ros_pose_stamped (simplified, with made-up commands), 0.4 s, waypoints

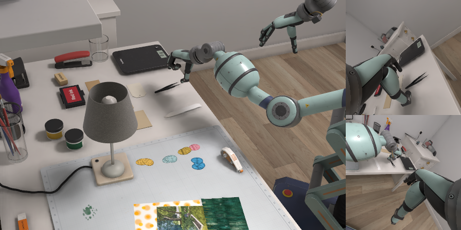R 436 -15 219, 0 0 -100, 100 0 0, 96, tips 15 -12 123, 21 106 124, 4 106 125, -13 107 122. L 767 113 82, 30 10 -95, -86 46 -22, 41, tips 15 -8 118, 15 -85 116, 6 -43 74, -10 -41 66. Camera 295 1382 984, 27 -73 -63, -92 -38 4
right_pose: {position: {x: 0.4362, y: -0.0149, z: 0.2194}, orientation: {x: -0.706, y: -0.708, z: 0.000, w: 0.000}}
right_gripper: {position: 0.0960}
right_thumb: {thumb_x: 0.0149, thumb_y: -0.0120, thumb_z: 0.1231}
right_index: {index_x: 0.0211, index_y: 0.1056, index_z: 0.1242}
right_middle: {middle_x: 0.0039, middle_y: 0.1063, middle_z: 0.1253}
right_ring: {ring_x: -0.0125, ring_y: 0.1067, ring_z: 0.1216}
left_pose: {position: {x: 0.7670, y: 0.1133, z: 0.0819}, orientation: {x: -0.519, y: 0.840, z: -0.035, w: 0.157}}
left_gripper: {position: 0.0410}
left_thumb: {thumb_x: 0.0151, thumb_y: -0.0079, thumb_z: 0.1177}
left_index: {index_x: 0.0152, index_y: -0.0846, index_z: 0.1160}
left_middle: {middle_x: 0.0064, middle_y: -0.0432, middle_z: 0.0736}
left_ring: {ring_x: -0.0100, ring_y: -0.0406, ring_z: 0.0656}

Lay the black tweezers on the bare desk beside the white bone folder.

right_pose: {position: {x: 0.4364, y: -0.0149, z: 0.2196}, orientation: {x: -0.707, y: -0.708, z: 0.000, w: 0.000}}
left_pose: {position: {x: 0.7419, y: 0.1169, z: 0.1063}, orientation: {x: -0.519, y: 0.841, z: -0.033, w: 0.150}}
left_gripper: {position: 0.0625}
left_thumb: {thumb_x: 0.0157, thumb_y: 0.0085, thumb_z: 0.1241}
left_index: {index_x: 0.0149, index_y: -0.0982, index_z: 0.1259}
left_middle: {middle_x: 0.0063, middle_y: -0.0434, middle_z: 0.0744}
left_ring: {ring_x: -0.0100, ring_y: -0.0402, ring_z: 0.0652}
